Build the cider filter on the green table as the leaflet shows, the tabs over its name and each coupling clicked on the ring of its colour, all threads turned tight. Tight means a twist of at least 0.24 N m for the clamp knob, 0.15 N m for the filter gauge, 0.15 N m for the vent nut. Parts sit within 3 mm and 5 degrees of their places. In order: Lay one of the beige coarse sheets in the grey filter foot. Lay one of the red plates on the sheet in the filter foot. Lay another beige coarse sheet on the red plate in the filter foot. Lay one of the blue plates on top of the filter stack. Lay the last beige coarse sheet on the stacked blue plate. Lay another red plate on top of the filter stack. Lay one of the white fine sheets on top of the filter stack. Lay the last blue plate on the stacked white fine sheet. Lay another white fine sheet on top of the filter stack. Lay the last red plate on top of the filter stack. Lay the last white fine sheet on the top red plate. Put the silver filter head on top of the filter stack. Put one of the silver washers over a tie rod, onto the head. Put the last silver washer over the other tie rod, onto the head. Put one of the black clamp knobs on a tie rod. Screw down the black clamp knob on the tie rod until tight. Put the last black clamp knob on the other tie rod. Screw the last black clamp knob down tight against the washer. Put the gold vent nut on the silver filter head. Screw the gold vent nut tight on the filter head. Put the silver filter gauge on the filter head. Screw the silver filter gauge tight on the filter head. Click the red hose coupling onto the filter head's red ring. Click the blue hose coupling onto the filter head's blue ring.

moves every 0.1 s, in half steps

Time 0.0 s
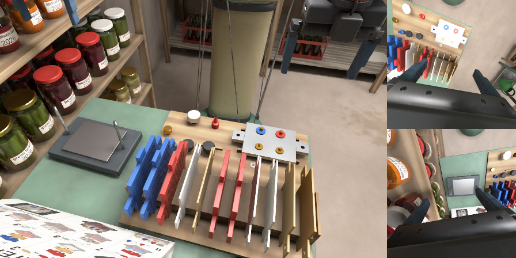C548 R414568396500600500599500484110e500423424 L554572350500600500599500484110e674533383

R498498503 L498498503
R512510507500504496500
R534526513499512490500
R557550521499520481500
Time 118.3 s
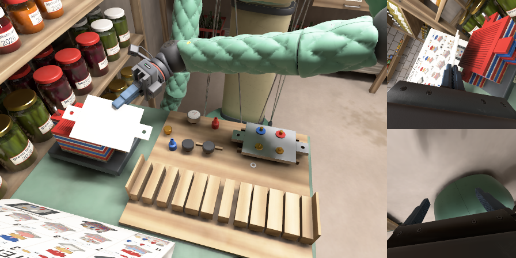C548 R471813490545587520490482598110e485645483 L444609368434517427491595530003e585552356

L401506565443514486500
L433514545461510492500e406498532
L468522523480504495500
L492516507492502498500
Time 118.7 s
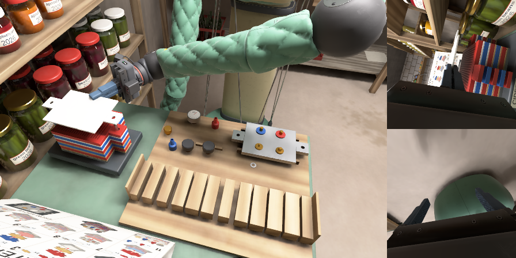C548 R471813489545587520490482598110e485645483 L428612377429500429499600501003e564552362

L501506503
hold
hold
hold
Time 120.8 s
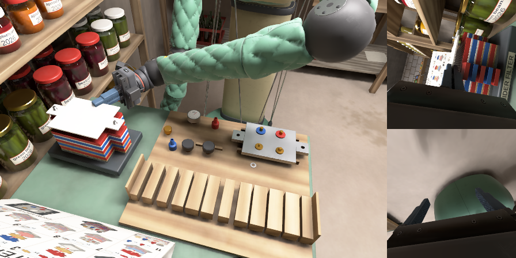C548 R471813490545587520490482598110e485645483 L428618377429500429500600499003e563555364

hold
L504496500511500497500
L504494500519500495500
L504492500522500494500
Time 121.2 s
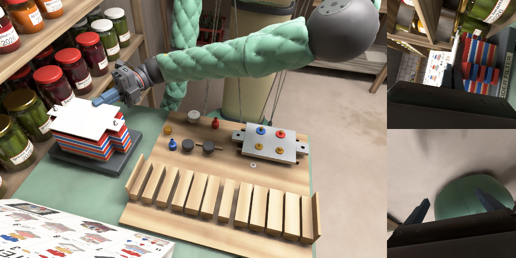C548 R471813490545587520490482598110e485645483 L429618377429506429502600506003e565555363

L502492501522500494510
L502494501514500496507
hold
hold
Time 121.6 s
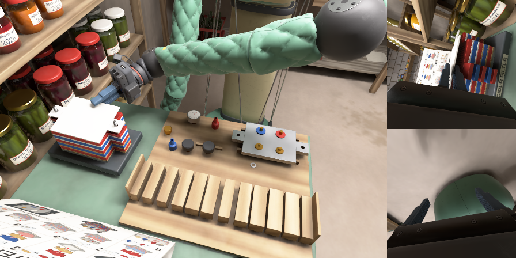C548 R471813490545587520490482598110e485645483 L429617377430515431505599516010e567553362

L504496505500500500500
L518496517
L535494532
L545490542
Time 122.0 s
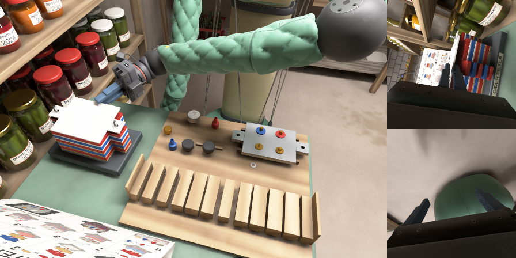C548 R471813490545587521490482598110e485645483 L432617380430515431505598516010e568554361

L549486539503500499500
L567484520517498498500
L587486492532494497540
L613494475544492495540
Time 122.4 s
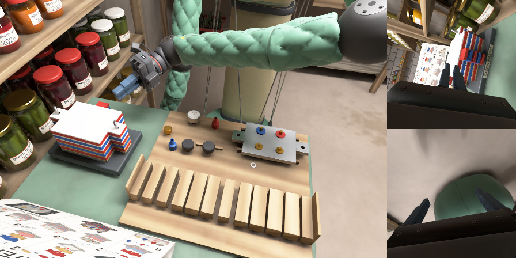C548 R471813490545587520490482598110e485645483 L445615384431524432506596528011e579553357

L626504473551490495540
L634510471554486494540
L636512472553482491540
L632510474552480490538
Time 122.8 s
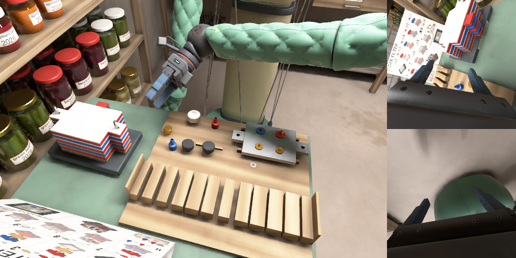C548 R471813490545587521490482598110e485645483 L471617378439551440506579561091e608550352

L631512476552478490500
L634512475550476489500
L635512473549474487500
L637508474547472486500
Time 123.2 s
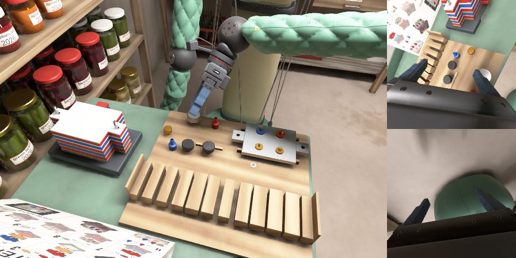C548 R471813490545587521490482598110e485645483 L498619373452574453499553585110e636544353

L637508474546470485500
L636508476545470482500
L636508476544468479500
L630510478541464477500
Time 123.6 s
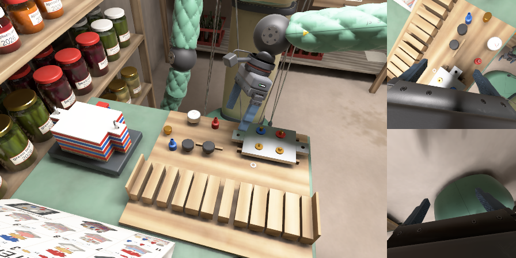C548 R471813490545587521490482598110e485645483 L527621368470591472484524596110e661535358

L625516479540462474500
L601526484539462472500
L573534493535464471500
L539534500526472475500
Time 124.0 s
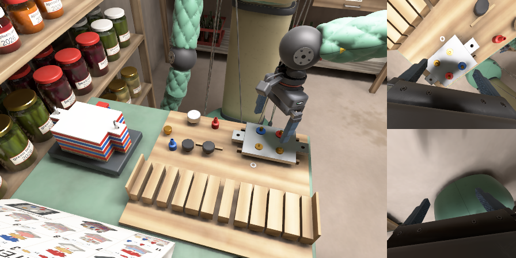C548 R471813490545587521490482598110e485645483 L548626365492599492461504592110e671533362

L518526501516482484500
L505512503509490492500
hold
hold
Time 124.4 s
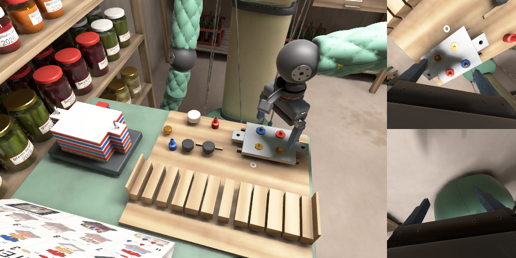C548 R471813489545587521490482598110e485645483 L550630365500600501453499588110e670534362

hold
L499498502
hold
L496500502
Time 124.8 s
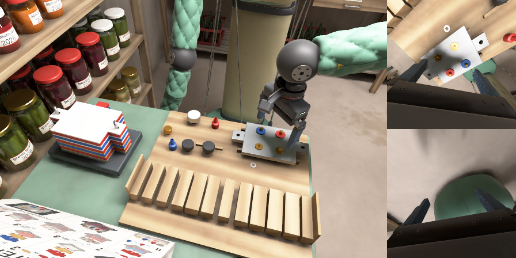C548 R471813490545587521490482598110e485645483 L550630365500600501453499588110e669534362

L495498501
L496498502
hold
hold
hold
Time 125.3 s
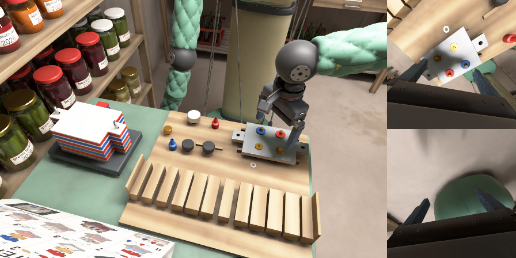C548 R471813490545587521490482598110e485645483 L550630365500600500453499588110e669534361

L498514503
L498532503
L500542504e484518496
L501536503
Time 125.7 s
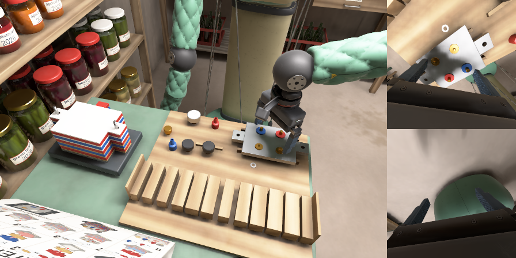C548 R471813490545587521490482598110e485645483 L550637365500600501453499588110e668537361

L499520502
L498506503498500499460
L498496503498500499460
L498496503500500500460
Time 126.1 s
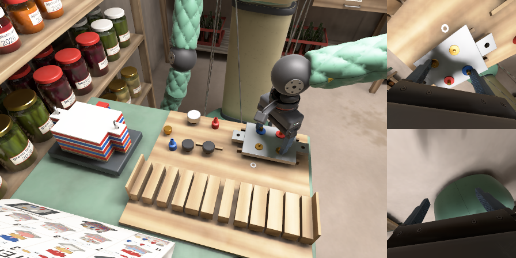C548 R471813489545587521490482598110e485645483 L550639365500600500453500588092e667538361

L499496502500500500460
L501492503500500500490
L499470502500500500490
L498438503500500500490
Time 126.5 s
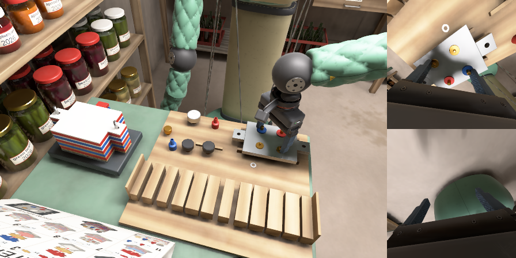C548 R471813490545587521490482598110e485645483 L550636365500600500453500588092e667537361

L491400504
L479376504
L441388503e456456477
L401420503500502500500e411474463
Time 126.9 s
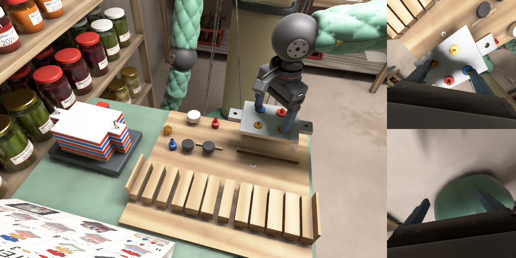C548 R471813490545587520490482598110e485645483 L542616366500600500453500588092e666528359

L372456505e375492456
L365472503e366496460
L364482505499502502500e364502468
L364480505e364508475
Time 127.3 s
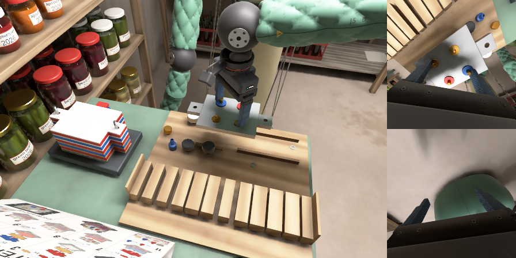C548 R471813489545587521490482598110e485645483 L515612365500600500455500589092e640527351

L364478508e360506482
L366480509e361506490
L365480506e361506497
L363480507500502500500e365508503
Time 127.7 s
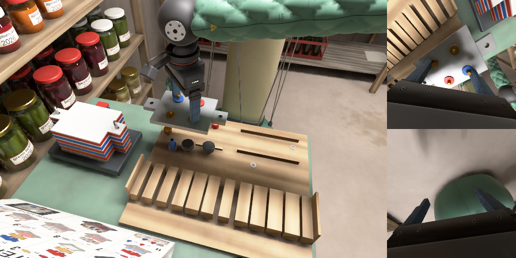C548 R471813490545587521490482598110e485645483 L487609366500600500455500589092e612527349

L365480506e365508510
L366480504499502502500e368508517
Re497502505 L366480504e367508523
L366480504499502502500e365508531
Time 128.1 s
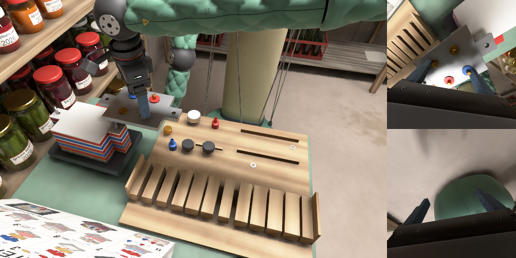C548 R471813490545587521490482598110e485645484 L459606367500600501456500590092e586528352

L366480504e365508538
L372482503e371508544
L378488504e377514550
Re494502506 L391496502497502501500e385518552
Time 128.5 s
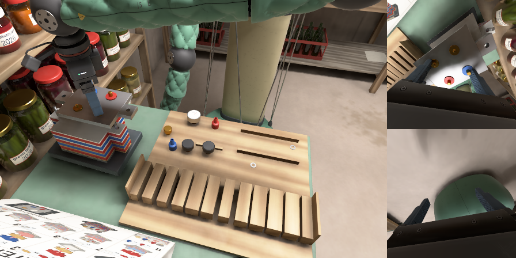C548 R471813490545587521490482598110e485645484 L432604368500600501457500590092e560528360

L427512502e416522542
L468524500e453526526
L498518496e484524512
Le489514507
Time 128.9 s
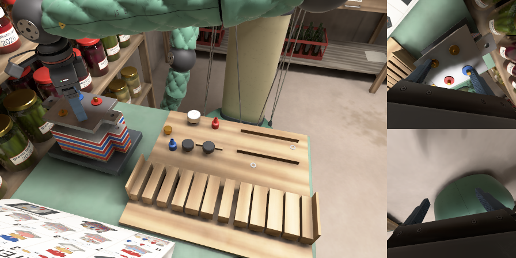C548 R471813489545587521490482598110e485645482 L425609368500600500457500590092e550531365

hold
L502492501
L502494501
L503498502
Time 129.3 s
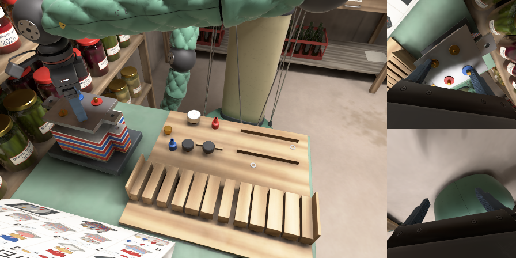C548 R471813490545587520490482598110e485645483 L425609368500600500457500590092e550531365

L506502501503500499500
L506504501
L504504500
L502504501
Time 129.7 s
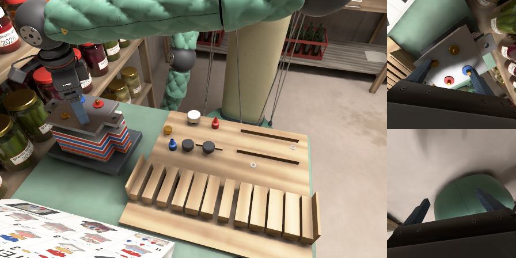C548 R471813490545587521490482598110e485645482 L425611368501600501457499590092e550533365

L502504501
L503504502
L503504502
L503504502
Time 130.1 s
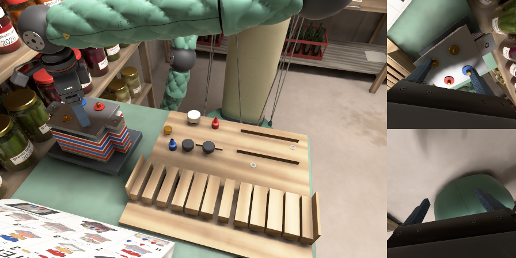C548 R471813490545587521490482598110e485645482 L425614368501600501457500590092e550535366

L503504502
L503506502
L503506502
L503506502
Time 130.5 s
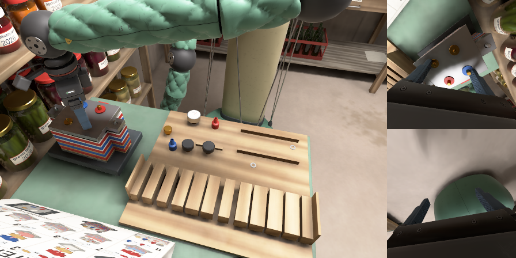C548 R471813490545587521490482598110e485645483 L425616368501600501457499590092e549536366

L503504502
L503500502
hold
L503496502500500500500
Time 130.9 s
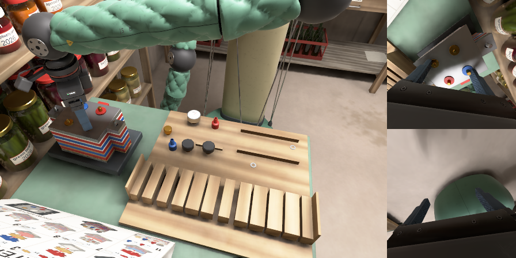C548 R471813490545587520490482598110e485645483 L425617368500600500457500590092e549537366

hold
hold
L503492502500500500500
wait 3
L503496502500500500514
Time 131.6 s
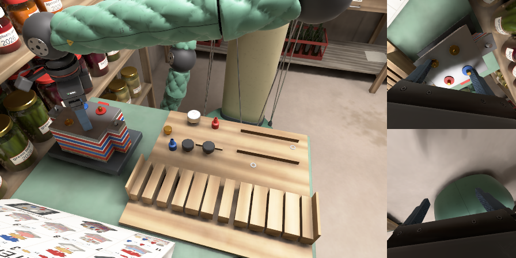C548 R471813490545587521490482598110e485645482 L425617368500600500457500590092e550537366

hold
hold
hold
hold
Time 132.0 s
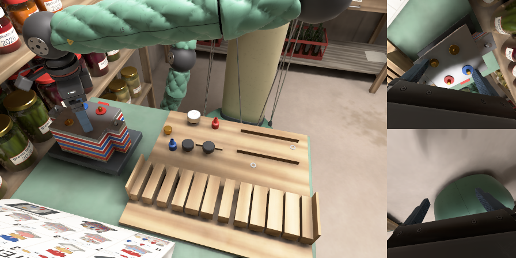C548 R471813490545587520490482598110e485645483 L425617368500600500457500590106e550537366

L502478501
L504454500
L524444498500498500500
L552454493
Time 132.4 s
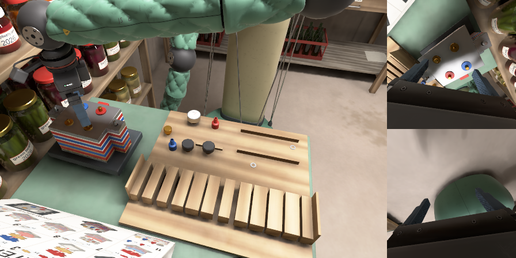C548 R471813490545587520490482598110e485645483 L427610368500600500457500590106e552533364

L586482487500498500500e570492466
L613510479500496500460e592502460
L628530478500494500460e608512460
L627532480502496501460e607520467
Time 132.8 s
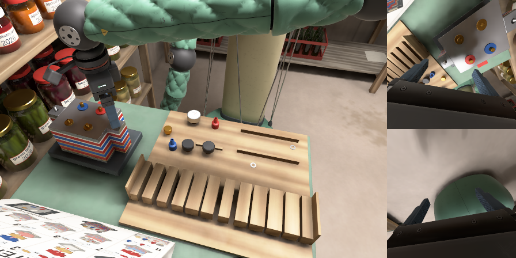C548 R471813490545587521490482598110e485645483 L447611364500600500454500589103e571532356

L627532480501496498460e605520473
L628534481501496498460e610518477
L628534481500496500466e614518482
L627532480500496500500e611516487
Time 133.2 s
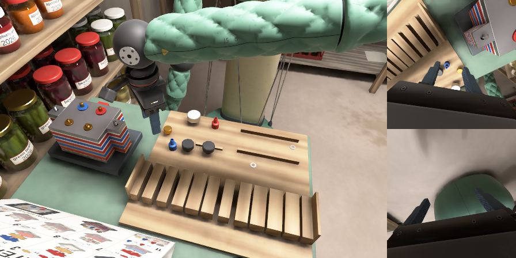C548 R471813490545587521490482598110e485645483 L473618360500600500452500588043e595534351

L629532479500496500500e615516492
L627532480500496500500e612514497
L628532478501494498500e614516503
L627534480e611514508
